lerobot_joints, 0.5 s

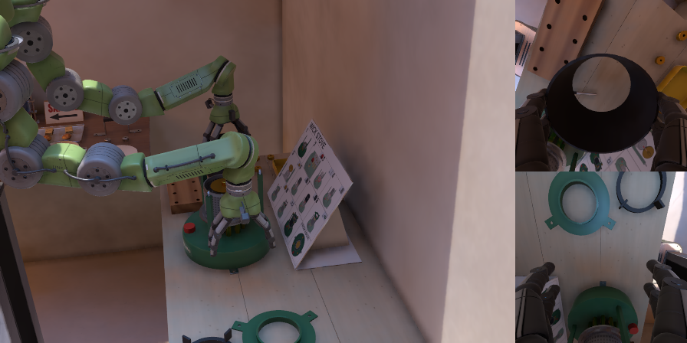R joints 9 6 62 35 133 130 -58, 570 -271 189, 0 0 -100, -100 -4 0, 126, tips 19 -72 147, 18 71 147, -18 71 147, -18 -71 147. L joints 8 21 32 55 127 139 -31, 599 273 187, 1 0 -100, 86 50 1, 126, tips 18 78 144, 18 -76 145, -18 -76 145, -18 78 144. Torso joints 815. Base. Camera 433 -1443 1034, 13 87 -48, 99 -17 -2
{"right_j1.pos": 8.7, "right_j2.pos": 6.1, "right_j3.pos": 62.2, "right_j4.pos": 35.3, "right_j5.pos": 133.0, "right_j6.pos": 130.1, "right_j7.pos": -57.9, "right_grip.pos": 100, "right_thumb_x.pos": 18.6, "right_thumb_y.pos": -72.0, "right_thumb_z.pos": 146.7, "right_index_x.pos": 18.4, "right_index_y.pos": 71.3, "right_index_z.pos": 146.9, "right_middle_x.pos": -18.4, "right_middle_y.pos": 71.4, "right_middle_z.pos": 146.5, "right_ring_x.pos": -18.4, "right_ring_y.pos": -71.1, "right_ring_z.pos": 147.1, "left_j1.pos": 8.3, "left_j2.pos": 21.5, "left_j3.pos": 32.4, "left_j4.pos": 55.1, "left_j5.pos": 126.9, "left_j6.pos": 138.9, "left_j7.pos": -31.2, "left_grip.pos": 100, "left_thumb_x.pos": 18.3, "left_thumb_y.pos": 77.6, "left_thumb_z.pos": 143.7, "left_index_x.pos": 18.4, "left_index_y.pos": -76.1, "left_index_z.pos": 145.2, "left_middle_x.pos": -18.4, "left_middle_y.pos": -76.1, "left_middle_z.pos": 144.8, "left_ring_x.pos": -18.4, "left_ring_y.pos": 77.6, "left_ring_z.pos": 144.2, "t1.pos": 814.7, "forward.pos": 0.0, "left.pos": 0.0, "turn_left.pos": 0.0}

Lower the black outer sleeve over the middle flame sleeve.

{"right_j1.pos": 8.7, "right_j2.pos": 6.0, "right_j3.pos": 62.3, "right_j4.pos": 35.4, "right_j5.pos": 133.1, "right_j6.pos": 130.1, "right_j7.pos": -57.9, "right_grip.pos": 100, "right_thumb_x.pos": 18.6, "right_thumb_y.pos": -72.0, "right_thumb_z.pos": 147.2, "right_index_x.pos": 18.4, "right_index_y.pos": 71.5, "right_index_z.pos": 147.4, "right_middle_x.pos": -18.4, "right_middle_y.pos": 71.5, "right_middle_z.pos": 146.4, "right_ring_x.pos": -18.4, "right_ring_y.pos": -70.9, "right_ring_z.pos": 147.5, "left_j1.pos": -0.5, "left_j2.pos": 16.0, "left_j3.pos": 56.8, "left_j4.pos": 45.1, "left_j5.pos": 107.4, "left_j6.pos": 162.2, "left_j7.pos": -41.9, "left_grip.pos": 95, "left_thumb_x.pos": 17.6, "left_thumb_y.pos": 57.7, "left_thumb_z.pos": 149.9, "left_index_x.pos": 18.4, "left_index_y.pos": -42.9, "left_index_z.pos": 152.4, "left_middle_x.pos": -18.4, "left_middle_y.pos": -45.1, "left_middle_z.pos": 152.1, "left_ring_x.pos": -18.4, "left_ring_y.pos": 41.7, "left_ring_z.pos": 152.4, "t1.pos": 814.8, "forward.pos": 0.0, "left.pos": 0.0, "turn_left.pos": 0.0}
